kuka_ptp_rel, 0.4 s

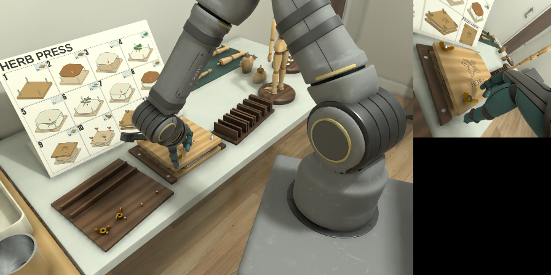R joints 35 36 39 125 100 -65 -31, 399 -105 67, -1 -8 -100, 6 -100 8, 48, tips 13 7 107, 14 76 107, 3 60 101. Torso joints 578. Base. Camera 112 434 586, 30 -73 -61, -93 -36 -2

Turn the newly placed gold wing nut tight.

GRIP(80.6)
SET_thumb({thumb_x 0.0, thumb_y -4.6, thumb_z -1.1})
SET_index({index_x 0.9, index_y 2.5, index_z -0.1})
SET_middle({middle_x -0.1, middle_y 7.4, middle_z -0.5})
